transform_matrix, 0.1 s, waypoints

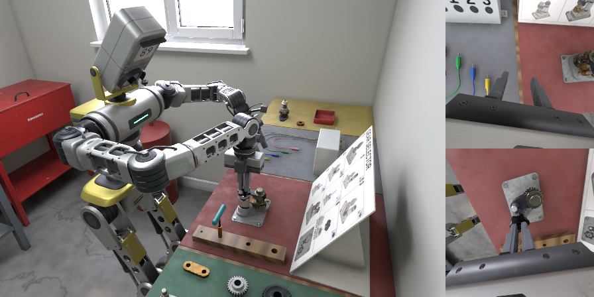R 485 -17 113, -1 0 -100, 100 2 -1, 8. L 458 243 105, 53 -12 -84, -21 -98 0, 46. Camera 744 -724 680, -36 79 -50, 91 40 -3
right matrix: -0.023 1.000 -0.009 0.485 1.000 0.023 -0.005 -0.017 -0.005 -0.009 -1.000 0.113; gripper: 0.008
left matrix: 0.821 -0.215 0.529 0.458 -0.178 -0.977 -0.121 0.243 0.543 0.005 -0.840 0.105; gripper: 0.046

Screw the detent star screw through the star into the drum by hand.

right matrix: 0.260 0.966 -0.010 0.485 0.966 -0.260 -0.001 -0.016 -0.003 -0.009 -1.000 0.113; gripper: 0.000
left matrix: 0.821 -0.220 0.527 0.458 -0.183 -0.975 -0.122 0.243 0.541 0.004 -0.841 0.105
